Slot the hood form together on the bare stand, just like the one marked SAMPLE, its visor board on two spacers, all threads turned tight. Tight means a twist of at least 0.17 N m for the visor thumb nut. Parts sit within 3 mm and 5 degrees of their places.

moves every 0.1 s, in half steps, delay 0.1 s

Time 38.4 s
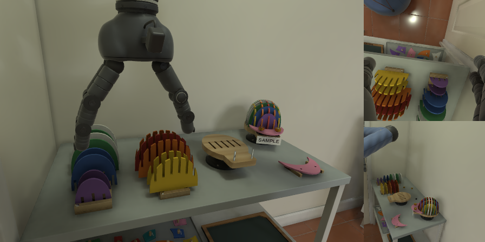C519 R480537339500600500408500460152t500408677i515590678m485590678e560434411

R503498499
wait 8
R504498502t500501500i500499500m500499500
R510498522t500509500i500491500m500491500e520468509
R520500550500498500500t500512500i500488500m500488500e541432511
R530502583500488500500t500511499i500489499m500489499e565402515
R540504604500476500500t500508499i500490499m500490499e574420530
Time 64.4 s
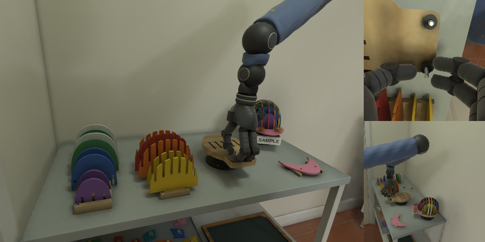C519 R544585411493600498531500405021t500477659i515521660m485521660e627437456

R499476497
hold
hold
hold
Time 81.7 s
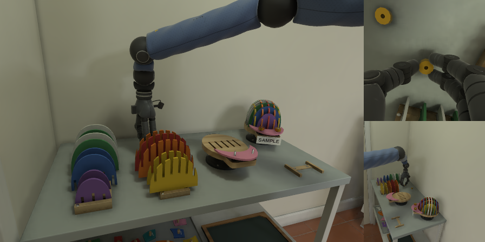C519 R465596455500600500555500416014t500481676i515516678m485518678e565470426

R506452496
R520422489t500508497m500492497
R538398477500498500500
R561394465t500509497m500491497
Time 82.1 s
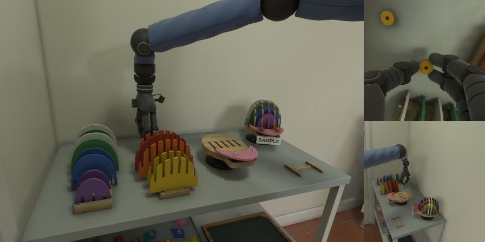C519 R466587454500600500555500416013t500481676i515516677m485517678e568463429

R582404452
R600424445
R609442438
R616462432
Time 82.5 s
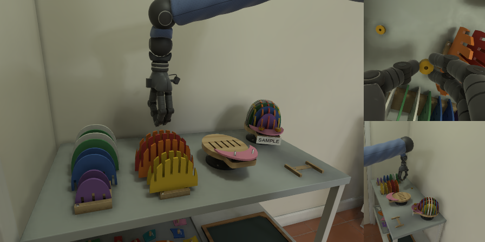C519 R482567445499600501555502417013t500481676i515516677m485517678e587446440

R619476431497498497500
R619488431e588482538
R620498430e585488535
R620506430e582496531
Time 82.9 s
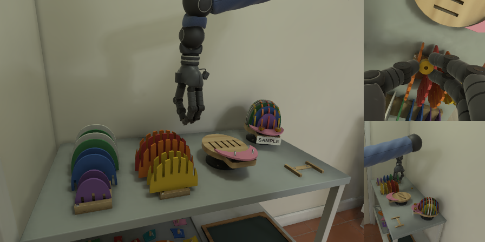C519 R507561432499600501556502417013t500481676i515516677m485517678e609439450

R620516430
R614526434
R600536439497498497500
R577542453
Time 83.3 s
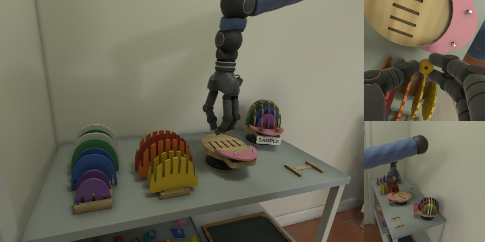C519 R532564418499600501556502417013t500481676i515516677m485517678e626439457

R545544471
R519534486
R505516493e499508502
hold
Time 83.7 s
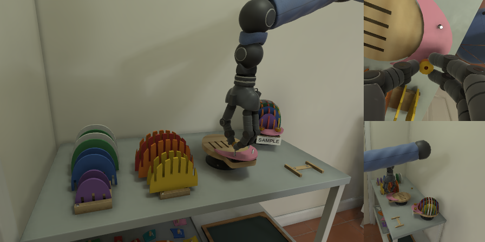C519 R544573411500600500557500418013t500481676i515516677m485517678e631445460

hold
hold
hold
hold
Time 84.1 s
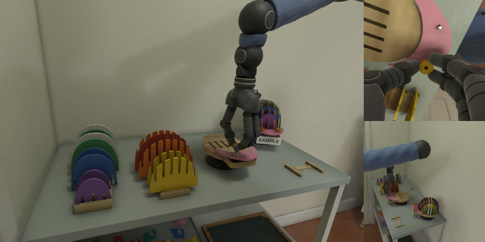C519 R544574411500600500557500418013t500481676i515516677m485517678e630444459

R495496496
R495496496
hold
hold
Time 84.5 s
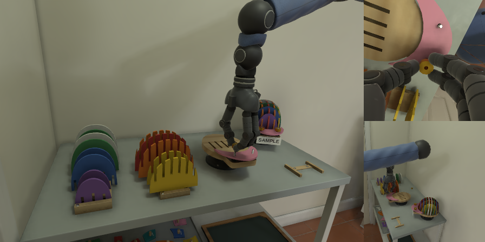C519 R544573411500600500557500418013t500481676i515516677m485517678e630444459

R499500497
R499504497
R499508497
R499510497
R499510497
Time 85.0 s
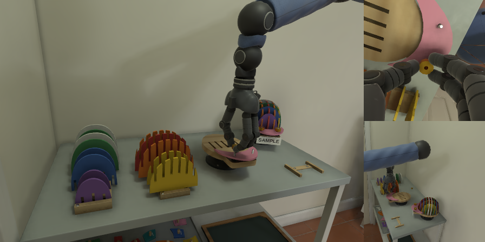C519 R544575411500600500557500418013t500481676i515516677m485517678e630445459

R499508497i500496499m500490496
R499496497
hold
hold
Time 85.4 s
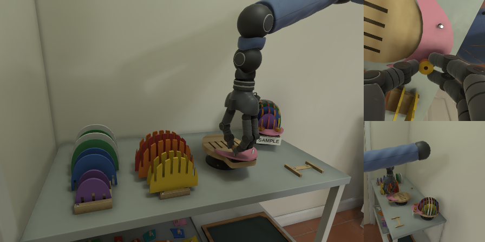C519 R544575411500600500557500418012t500481676i515516677m485516677e630446459

hold
hold
R499498497
R499496497
R499494497
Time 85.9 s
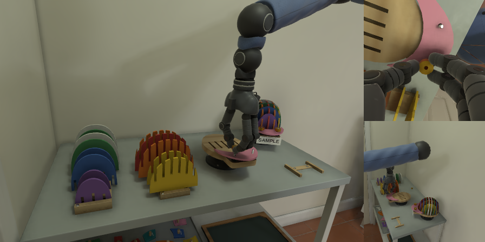C519 R544575411500600500557500418012t500481676i515516677m485516677e630446459

R499494497
R500496496
R500500496502502501500
R499504497
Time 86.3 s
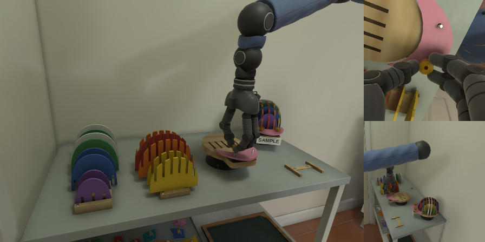C519 R544575411500600500557500418012t500481676i515516677m485516677e630445459

R499508497500500500500
R499510497
R499498497m500492498
hold
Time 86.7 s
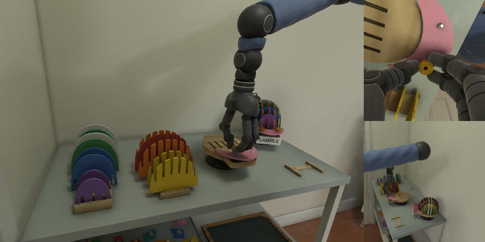C519 R544576411500600500556500417012t500481676i515516677m485515677e630446460

hold
hold
hold
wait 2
R499496497
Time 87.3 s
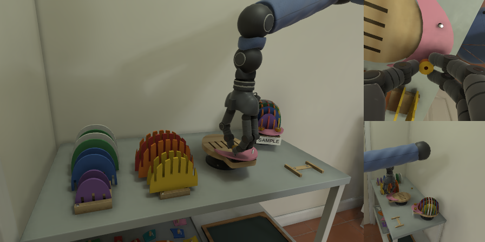C519 R544576411500600500556500417012t500482676i515516678m485516678e630446460

R499494497
R500494496
hold
R499500497
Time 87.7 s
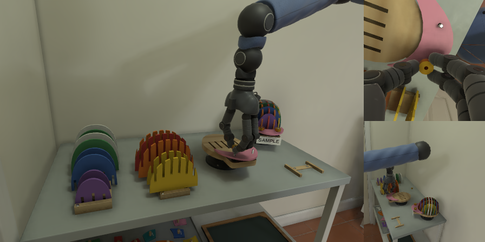C519 R544575411500600500556500417012t500482676i515516678m485516678e630446460

R499506497
R499508497
R499510497
R499510497
